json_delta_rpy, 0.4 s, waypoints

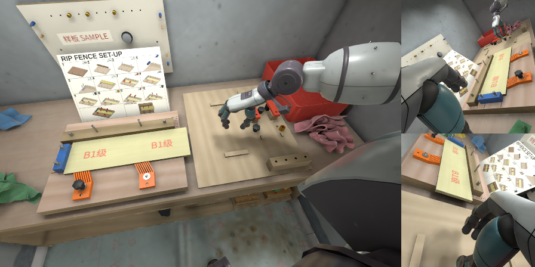R 471 -357 118, 0 1 -100, 64 77 1, 41, tips 21 27 153, 34 89 155, 9 89 155. L 636 511 241, 9 -34 -94, -22 91 -35, 119, tips 21 14 152, 30 -130 154, 6 -130 154. Base. Head -27 54. Camera 144 -34 654, 53 -27 -81, -46 -89 0

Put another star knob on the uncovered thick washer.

{"right": {"position": {"x": -9.7, "y": -127.6, "z": -30.2}, "rotation": {"roll": -0.7, "pitch": 0.3, "yaw": 4.6}, "thumb": {"thumb_x": 0.1, "thumb_y": -0.3, "thumb_z": 0.0}, "index": {"index_x": 0.1, "index_y": 0.5, "index_z": -0.5}, "middle": {"middle_x": 0.1, "middle_y": 0.0, "middle_z": 0.3}}, "left": {"position": {"x": 0.1, "y": 0.0, "z": 0.0}, "rotation": {"roll": 0.1, "pitch": 0.0, "yaw": 0.0}, "index": {"index_x": 0.0, "index_y": 0.1, "index_z": 0.0}, "middle": {"middle_x": 0.0, "middle_y": 0.1, "middle_z": 0.0}}, "head": {"pan": 0.1, "tilt": 0.0}}
